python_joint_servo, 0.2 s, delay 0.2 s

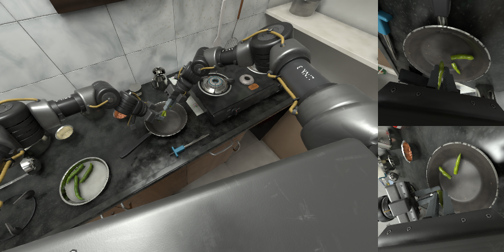R joints 86 20 -118 73 -28 31 -37, 589 -53 110, -10 64 -76, 18 -74 -65, 11. L joints 74 17 -97 81 -43 -4 84, 570 -9 76, 12 -54 -83, 91 39 -12, 12. Torso joints 820. Base. Head -17 58. Camera 116 -20 682, 51 -16 -85, -29 -96 0
right.servo_j([1.497, 0.342, -2.055, 1.267, -0.494, 0.535, -0.646])
right.gripper.move(0.011)
left.servo_j([1.284, 0.298, -1.699, 1.422, -0.746, -0.072, 1.461])
left.gripper.move(0.012)
torso.move(0.820)
base.move(0.000, 0.000, 0.000)
head.move(-0.297, 1.013)

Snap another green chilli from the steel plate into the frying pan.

right.servo_j([1.525, 0.283, -2.099, 1.250, -0.556, 0.473, -0.628])
right.gripper.move(0.008)
left.servo_j([1.332, 0.245, -1.718, 1.380, -0.853, -0.076, 1.515])
left.gripper.move(0.009)
